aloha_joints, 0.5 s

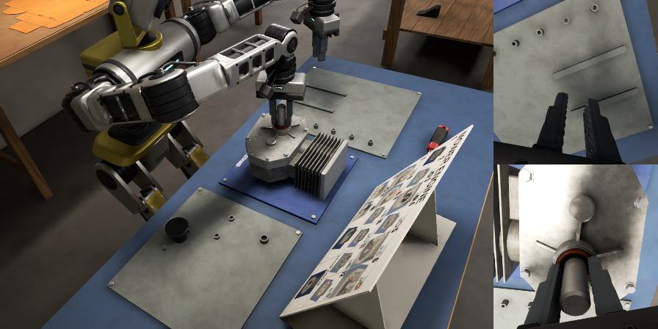R joints 113 7 -98 86 -67 87 150, 408 39 964, 0 0 -100, -96 -29 0, 26. L joints 109 61 -85 104 -75 109 -82, 404 291 1014, 0 0 -100, -78 62 0, 18. Torso joints 315. Base. Camera 770 -687 1577, -40 61 -68, 87 49 -7
[1.905, 1.061, -1.478, 1.814, -1.308, 1.904, -1.439, 0.17, 1.964, 0.114, -1.708, 1.497, -1.173, 1.519, 2.619, 0.24, 0.315, 0.000, 0.000, 0.000]

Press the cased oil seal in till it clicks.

[1.904, 1.058, -1.478, 1.808, -1.309, 1.904, -1.442, 0.17, 1.945, 0.112, -1.723, 1.504, -1.188, 1.500, 2.622, 0.24, 0.314, 0.000, 0.000, 0.000]
